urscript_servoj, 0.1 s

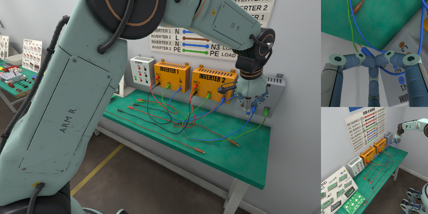R joints 27 24 81 5 45 -29, 550 -284 175, 29 -17 -94, 96 4 29, 0, tips 0 -6 131, 8 3 133, -8 3 133. Torso joints 189. Camera -2 -275 519, 66 47 -58, 55 -84 -6
servoj([0.4719, 0.4223, 1.4211, 0.0811, 0.7913, -0.5101])
rq_move(255)
set_thumb([0.000, -0.006, 0.131])
set_index([0.008, 0.003, 0.133])
set_middle([-0.008, 0.003, 0.133])
set_torso([0.189])

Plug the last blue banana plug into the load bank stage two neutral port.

servoj([0.4880, 0.4344, 1.3988, 0.1296, 0.8148, -0.3257])
rq_move(249)
set_thumb([0.000, 0.005, 0.123])
set_index([-0.011, -0.007, 0.116])
set_middle([0.010, -0.006, 0.117])
